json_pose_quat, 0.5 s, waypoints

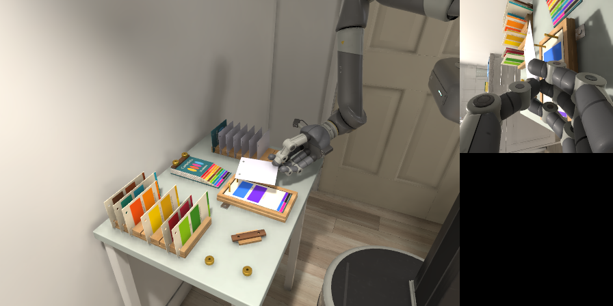R 514 119 95, 63 70 -35, -9 -38 -92, 0, tips 0 -6 174, 30 -2 173, 0 12 178, -30 -2 174. Base. Camera 369 869 599, 32 -79 -53, -93 -37 -1
{"arm": {"position": [0.514, 0.119, 0.095], "rotation": [0.512, -0.791, 0.219, -0.254], "gripper": 0.000, "thumb": [0.000, -0.006, 0.174], "index": [0.030, -0.002, 0.173], "middle": [0.000, 0.012, 0.178], "ring": [-0.030, -0.002, 0.174]}, "base": [0.000, 0.000, 0.000]}

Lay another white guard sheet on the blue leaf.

{"arm": {"position": [0.507, 0.155, 0.084], "rotation": [0.538, -0.728, 0.370, -0.209], "thumb": [0.000, 0.007, 0.167], "middle": [0.000, -0.008, 0.169], "ring": [-0.030, -0.003, 0.174]}}
